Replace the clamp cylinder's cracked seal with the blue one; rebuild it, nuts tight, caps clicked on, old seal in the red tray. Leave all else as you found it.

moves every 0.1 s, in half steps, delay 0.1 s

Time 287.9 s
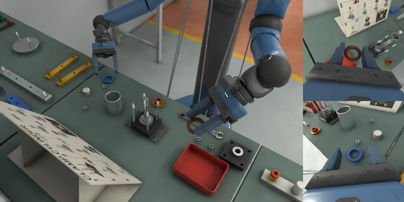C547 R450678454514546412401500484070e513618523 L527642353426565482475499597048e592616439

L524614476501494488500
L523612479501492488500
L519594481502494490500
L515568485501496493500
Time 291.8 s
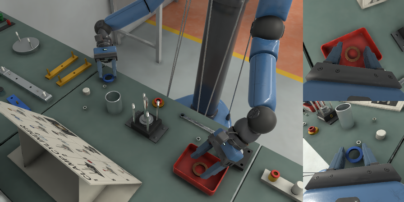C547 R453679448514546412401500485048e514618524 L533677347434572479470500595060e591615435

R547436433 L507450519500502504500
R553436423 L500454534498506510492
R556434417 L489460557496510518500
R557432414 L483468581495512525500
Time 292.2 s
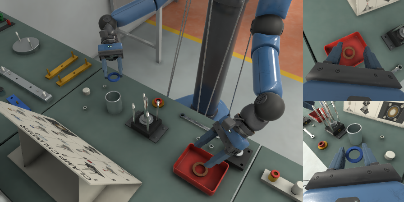C547 R464665432514546412401500485048e519618529 L534666353429568480472500596059e594617444

R558432416 L481474593494514528500
R558434416 L479478594494514528500
R556436417 L479484581495512525500
R555440415 L485488562495508521500
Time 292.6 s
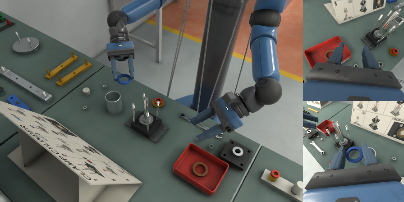C547 R477650414514546412401500485048e515618529 L530660373416552485482499598052e598618460

R558454412 L492494533497504513500
R558466412
R550480422
R539492440 L500500500
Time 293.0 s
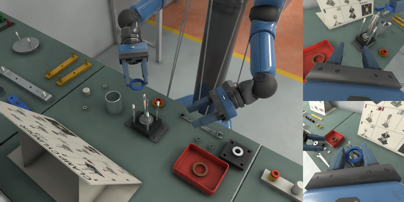C547 R489641395514545412401500485048e510618520 L528659379412545486484500599052e598618463

R522498468
hold
hold
hold
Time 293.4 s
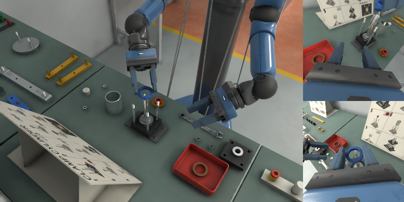C547 R493640389514545412401500484048e509618517 L528659379412545486485500599052e599618463

hold
hold
R499502498
R499502498
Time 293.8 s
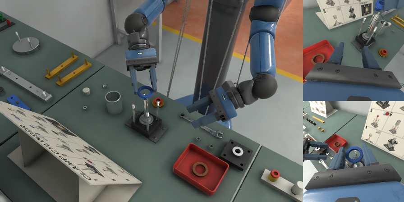C547 R493640389514545412401500484048e509618517 L528659379412545486485500599052e599618463

hold
hold
R501520502
R500544500
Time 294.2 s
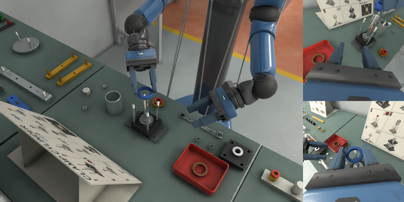C547 R493642389514545412401500484048e509618517 L528659379412545486485500599052e599618463

R500564500
R500574500
R498578501
R498576501
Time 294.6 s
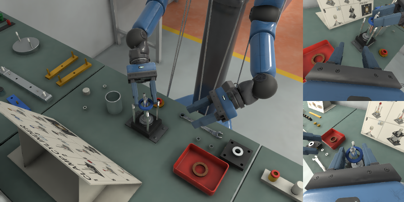C547 R493658389514545412401500484048e508618516 L528659379412545486485500599052e599618463

R501566502
R501550502
R500526500
R498508501
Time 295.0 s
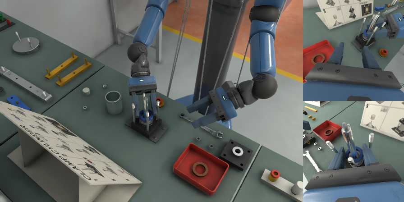C547 R493669389514545412401500484048e508618513 L528659379412545486485500599052e598618463

hold
hold
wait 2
R502498499
R502496499
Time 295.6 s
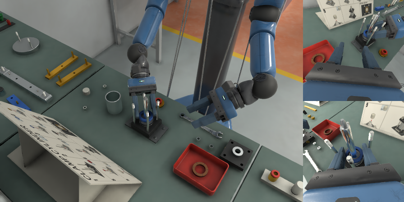C547 R493669389514545412401500484048e508618513 L528659379412545486485500599052e598618463

hold
hold
hold
R500504500
R502508499
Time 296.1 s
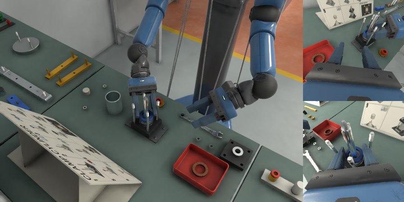C547 R493670389514545412401500484048e508618513 L528659379412545486485500599052e599618463

R502512499
R500514500
R500512500
R500508500
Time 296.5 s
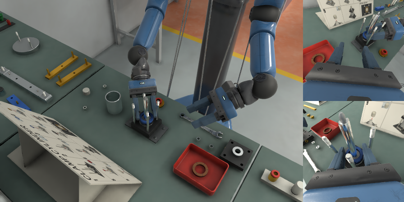C547 R493672388514545412401500484048e507618512 L528659379412545486485500599052e598618463

R500504500
R500502500
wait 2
R500500500500500500510
R500500500500500500504
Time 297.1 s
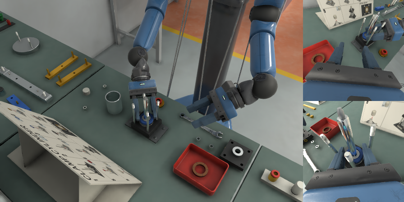C547 R493673388514545412401500484048e507618512 L528659379412545486485500599052e598618463

hold
hold
hold
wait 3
R498500514
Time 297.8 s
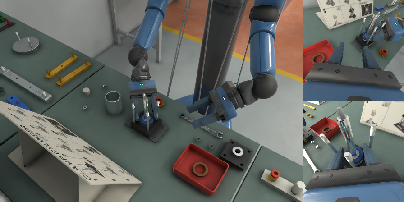C547 R493673388514545412401500484052e507618512 L528659379412545486485500599052e599618463

R495498534
R493496551
R493496564
R502496573
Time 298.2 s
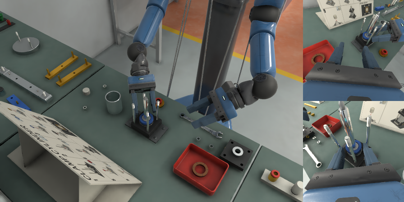C547 R492672399514545412401500484052e510618521 L528659379412545486485500599052e598618463

R515498578500500500517
R530508572
R544518563
R546524550
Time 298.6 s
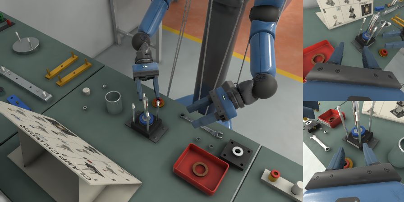C547 R498674415514545412401500485056e516617536 L528659379412545486485500599052e598618463

R540526538
R522518520
hold
hold
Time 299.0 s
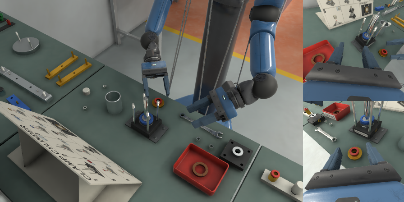C547 R503678420514545412401500485069e516616541 L528659379412545486485500599052e599618463

hold
hold
hold
R503504492
R503512485
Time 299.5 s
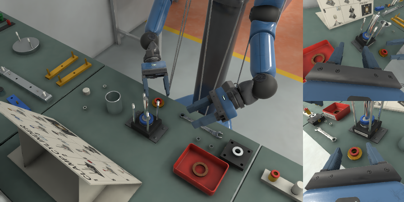C547 R503678420514545412401500485069e516616540 L528659379412545486485500599052e599618463

R502518483
R502520486
R501520493
R501516497
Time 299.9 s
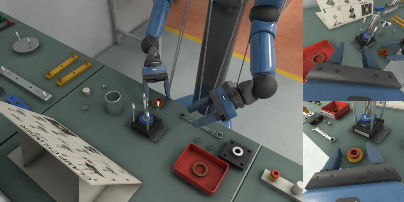C547 R504682417514545412401500484069e514617536 L528659379412545486485500599052e598618463

hold
hold
hold
R500500500500500500460
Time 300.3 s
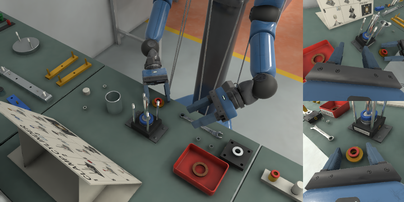C547 R504684417514545412401500484069e514617535 L528659379412545486485500599052e598618463

R500500500500500500460
R500500500500500500460
R500500500500500500460
R500500500500500500460
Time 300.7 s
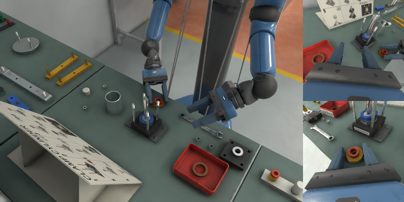C547 R504684416514545412401500484048e514617535 L528659379412545486485500599052e599618463

R500500500500500500490
R500500500500500500490
R500500500500500500490
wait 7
R500480500
R500456496
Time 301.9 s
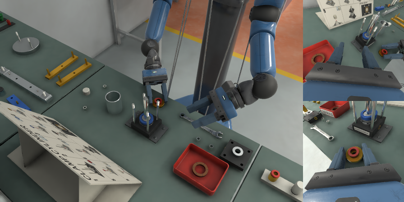C547 R504682416514545412401500485047e514617536 L528659379412545486485500599052e599618463

R500432491
R502410486
R503394480
R501388477
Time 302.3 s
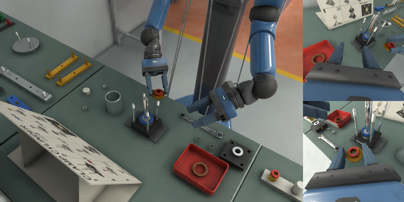C547 R504663414514546412401500484047e515616540 L528659379412545486485500599052e599618463

R496394471
R492406463
R482430453
R473456444
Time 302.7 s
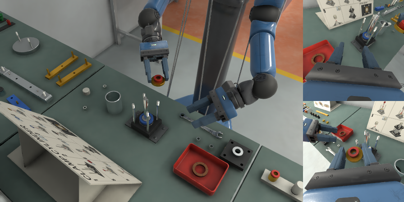C547 R502643405514545412401500484047e514617535 L528659379412545486485500599052e599618463

R467480436
R464494435
R467498445
R474498459
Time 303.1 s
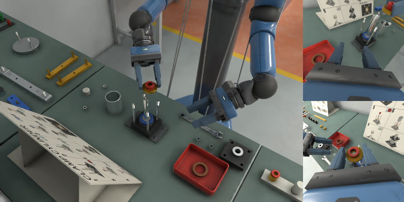C547 R495641392514545412401500484047e510618520 L528659379412545486485500599052e599618463

R487498480
R497498495
hold
hold
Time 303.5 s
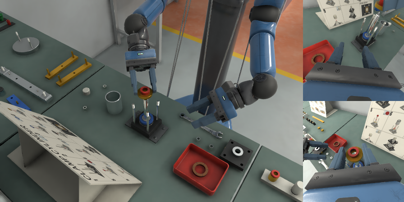C547 R493641389514545412401500484047e509618517 L528659379412545486485500599052e598618463

hold
hold
R500508500
R501516502
R501518502
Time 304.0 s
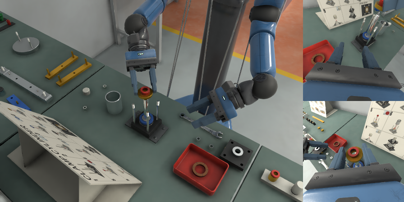C547 R493642389514545412401500484047e509618517 L528659379412545486485500599052e599618463

R501518502
R500516500
R500516500
R500514500
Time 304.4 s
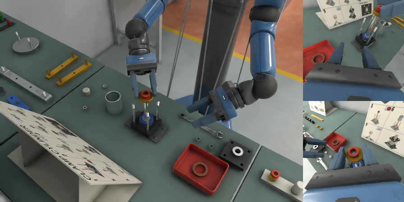C547 R493646389514545412401500484047e509618517 L528659379412545486485500599052e599618463

R500512500
hold
hold
hold
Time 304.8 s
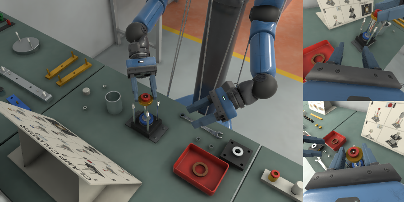C547 R493648389514545412401500484047e509618517 L528659379412545486485500599052e599618463

R501516502
R501538502
R500558500
R498570501
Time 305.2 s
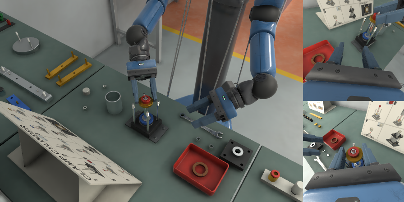C547 R493654389514545412401500484047e509618516 L528659379412545486485500599052e598618463

R498568501
R500556500
R501540502
R501526502
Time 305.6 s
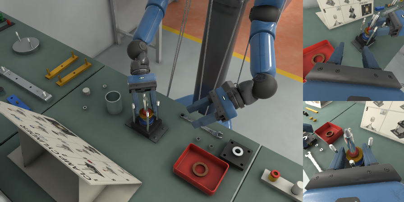C547 R493668389514545412401500484047e508618513 L528659379412545486485500599052e598618463

hold
hold
R501500502
hold
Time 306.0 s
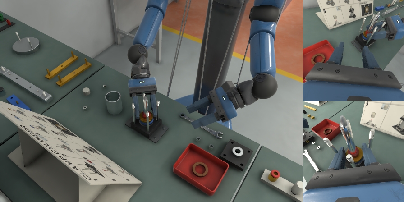C547 R493671389514545412401500485047e507618513 L528659379412545486485500599052e598618463

R500500500500500500510
R500500500500500500505
hold
hold
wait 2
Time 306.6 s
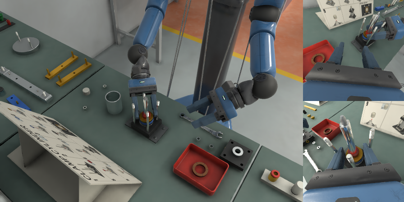C547 R493671389514545412401500485052e507618513 L528659379412545486485500599052e599618463

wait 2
R498498517 L474512520500500500490
R495498534 L450524542
R492498554 L432530555
R489494566502500504500 L419530557
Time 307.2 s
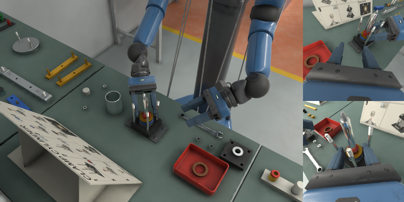C547 R492670394514545412401500485052e509618519 L521663385412546486484500599052e600618466

R484494569505494513500 L420524546
R480494562507486526524 L426516527
R474494545511476544500 L439508509
R471492531517468559500 L453502497
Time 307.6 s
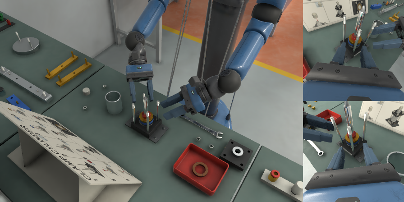C547 R489669409513551415404486477052e513618529 L504668393412546486484500599042e600618462

R468490521521460566500 L475500495
R467490519524454569500
R464488518525450566500
R465488520527446560500
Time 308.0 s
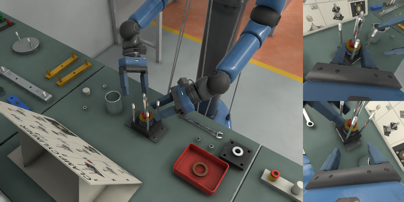C547 R481667414508569428434450444076e512618526 L499668392412546486485500599042e599618460

R466490517528442558500
R467492510528440555500
R467496501531438551500
R468498494531434547500
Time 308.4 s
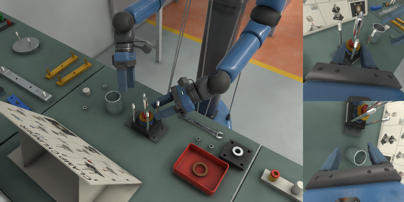C547 R474665417502585447491448415076e508618518 L499668392412545486485500599042e599618460

R469500487533432542500
R468502483534432539500
R469502484533430533500
R470500486533432528500
